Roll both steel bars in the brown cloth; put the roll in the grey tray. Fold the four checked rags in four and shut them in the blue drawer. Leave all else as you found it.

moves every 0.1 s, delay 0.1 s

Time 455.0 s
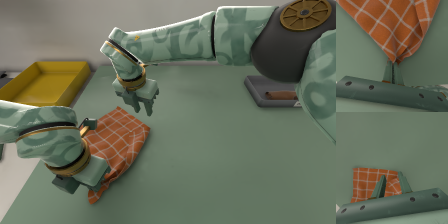C544 R482591343507598516592500461033e539519299 L457604289500600500595500468002e389524283 E500544

R493510500500511500500 L499501499
R493510501501511500500 L499501498
R493511500501511501500 L498502498
R494511500500511501500 L498502499
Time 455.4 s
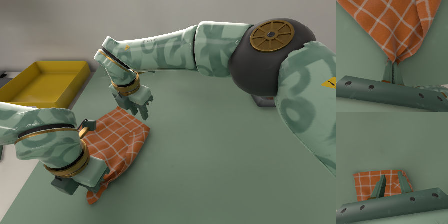C544 R479596343510598515584500446033e533524298 L456605288500600500595500468002e389524282 E500544

R496509500500509500500
R497506500500506500500 L500500499
R498503500500503500500 L500500499
hold
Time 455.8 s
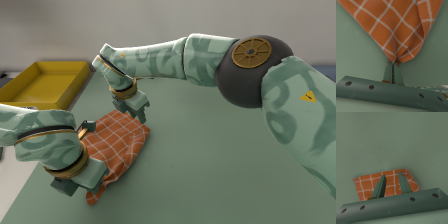C544 R478599344511599513577500436033e530528297 L456606288500600500595500468002e388524282 E500544

R500499499
hold
hold
R500500500 L499499499500500500522
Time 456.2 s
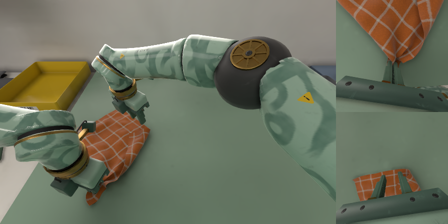C544 R477599343511599513577500436033e529529297 L456606288500600500595500468002e388524282 E500544

R500502499 L499498499
R501503498501500500500 L499497499
R501504498 L499494499
R501504498 L497488500
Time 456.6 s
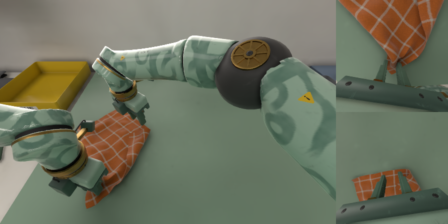C544 R478600343511598514577500436033e530529297 L455605288500600500595500468024e388524282 E500544

R501505497 L496483500
R501505498 L495480500
R501505498 L495480500
R501505499 L494480501499503500500
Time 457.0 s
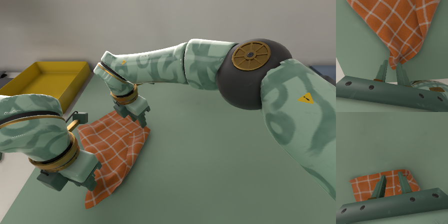C544 R478603343511598514577500436033e530530298 L453598288500600500595500468024e385521278 E500544

R500504499 L492480502499505500500
R500502499 L490481503500508500500e494488485
R500502499 L489482504500509500500e493491485
L489482504500510500500e492494485
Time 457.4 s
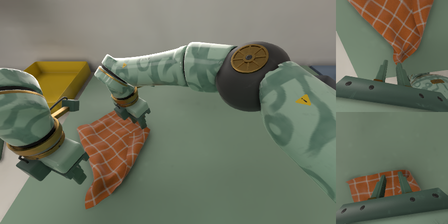C544 R478604342511598514577500436033e530530298 L450589290500600500591500460024e382517272 E500544

R500501500 L489484504500510501500
R500501499 L491487503500508501500
L494490502500505500500
L497495500499503500500
